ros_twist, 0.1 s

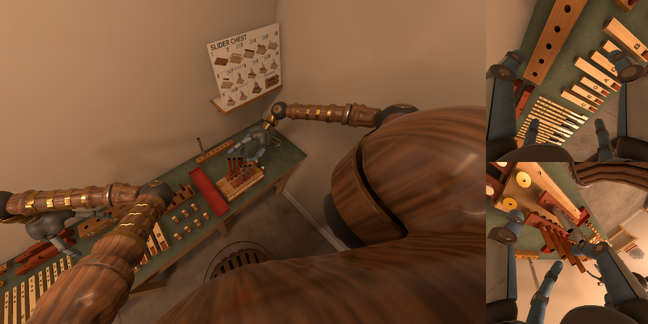R 558 -264 1008, -11 66 -74, -14 73 67, 195, tips 0 -115 178, 25 0 179, 0 139 161, -25 0 179. L 536 541 981, 0 0 -100, 0 -100 0, 195, tips 0 110 179, 110 0 179, 0 -110 179, -110 0 179. Base. Head -25 56. Camera 101 -32 1716, 50 -24 -83, -42 -91 0

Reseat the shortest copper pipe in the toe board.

right_twist: {linear: {x: 0.085, y: -0.015, z: -0.071}, angular: {x: -0.14, y: 0.03, z: 0.66}}
right_gripper: {position: 0.195}
right_thumb: {thumb_x: 0.000, thumb_y: 0.000, thumb_z: 0.000}
right_index: {index_x: 0.000, index_y: 0.000, index_z: 0.000}
right_middle: {middle_x: 0.000, middle_y: 0.000, middle_z: 0.000}
right_ring: {ring_x: 0.000, ring_y: 0.000, ring_z: 0.000}
left_twist: {linear: {x: 0.000, y: 0.000, z: 0.000}, angular: {x: 0.00, y: 0.00, z: 0.00}}
left_gripper: {position: 0.195}
left_thumb: {thumb_x: 0.000, thumb_y: 0.000, thumb_z: 0.000}
left_index: {index_x: 0.000, index_y: 0.000, index_z: 0.000}
left_middle: {middle_x: 0.000, middle_y: 0.000, middle_z: 0.000}
left_ring: {ring_x: 0.000, ring_y: 0.000, ring_z: 0.000}
cmd_vel: {linear: {x: 0.000, y: 0.000}, angular: {z: 0.00}}
head: {pan: 0.00, tilt: 0.00}
